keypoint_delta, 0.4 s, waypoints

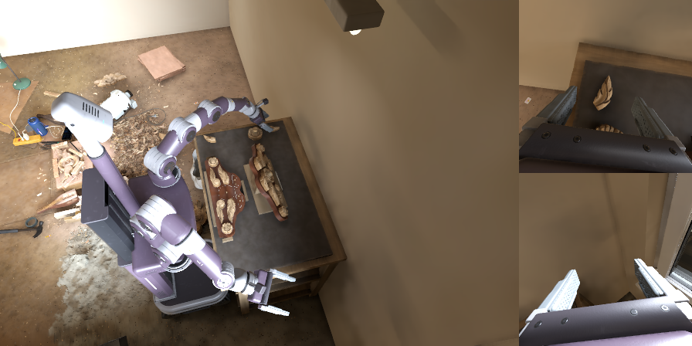R 104 1105 244, 89 41 -18, -24 11 -96, 94. L 68 1421 1249, 61 78 14, 21 1 -98, 94. Base. Camera 2302, 1 84 54, 100 -1 0

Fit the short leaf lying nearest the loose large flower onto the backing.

R500500500501500500501500500 L519530505494498525510499469 B500500500
